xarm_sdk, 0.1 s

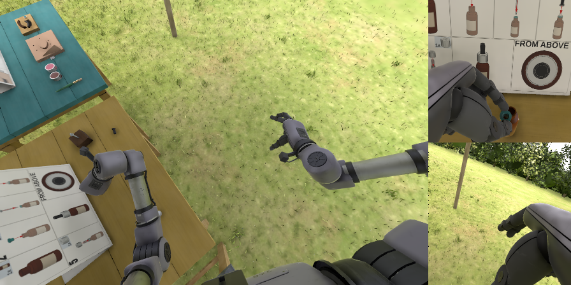R 400 -305 181, 38 17 -91, 88 -38 29, 96, tips 15 -12 123, 26 105 124, 5 106 125, -11 40 67, -27 38 60. L 450 396 100, 48 31 -82, 67 -74 11, 4, tips 15 -33 125, 22 -60 126, 5 -44 72, -11 -40 64, -27 -37 58. Base. Camera 213 -16 748, 35 -10 -93, -28 -96 0
right.set_servo_cartesian([399.6, -305.2, 181.0, 162.4, -17.2, 71.8])
right.set_gripper_position(850)
right.move_thumb(15.0, -12.3, 123.0)
right.move_index(25.9, 105.4, 124.4)
right.move_middle(5.0, 106.3, 125.3)
right.move_ring(-11.3, 40.2, 66.6)
right.move_little(-27.1, 37.7, 59.5)
left.set_servo_cartesian([449.6, 396.4, 100.1, 172.1, -34.2, 46.6])
left.set_gripper_position(36)
left.move_thumb(14.7, -32.8, 124.5)
left.move_index(21.6, -60.3, 126.0)
left.move_middle(5.0, -43.5, 72.4)
left.move_ring(-11.3, -40.0, 64.3)
left.move_little(-27.0, -37.5, 57.7)
base.move(0.0, 0.0, 0.0)

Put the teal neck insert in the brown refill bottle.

right.set_servo_cartesian([399.9, -305.5, 181.2, 162.4, -17.2, 71.8])
right.move_thumb(15.0, -12.0, 123.1)
right.move_ring(-11.3, 40.2, 66.5)
right.move_little(-27.0, 37.6, 59.9)
left.set_servo_cartesian([438.2, 406.9, 98.0, 172.6, -34.0, 44.3])
left.set_gripper_position(3)
left.move_thumb(15.7, -35.7, 124.4)
left.move_index(21.6, -57.5, 125.7)
left.move_middle(5.0, -43.5, 72.3)
left.move_ring(-11.3, -40.0, 64.2)
left.move_little(-27.0, -37.5, 57.6)
